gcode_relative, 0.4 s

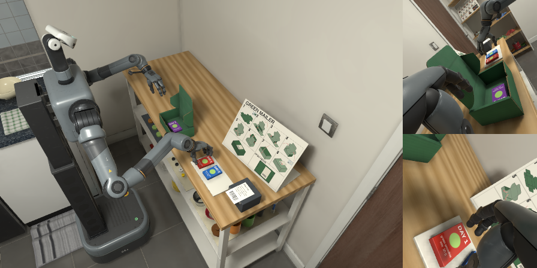R 526 -356 940, 11 -21 -97, 91 41 2, 67, tips 17 7 124, 28 94 125, 6 89 124, -16 89 121. L 514 168 1019, 11 -33 -94, -30 89 -35, 83, tips 17 3 124, 28 -96 124, 6 -96 125, -13 -40 66. Base. Camera 48 -1223 2113, 34 62 -71, 87 -48 0

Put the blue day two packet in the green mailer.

T1 G91 G1 X4.0 Y-10.8 Z-4.0 A0.0 B0.0 C-3.9 S69.0
T1 M100 (thumb) -0.1 -4.9 0.0
T1 M100 (index) 0.3 0.7 0.0
T1 M100 (middle) 0.0 3.7 0.0
T1 M100 (ring) 0.1 2.6 0.0
T2 G91 G1 X0.0 Y0.0 Z0.0 A0.0 B0.0 C0.0 S83.0
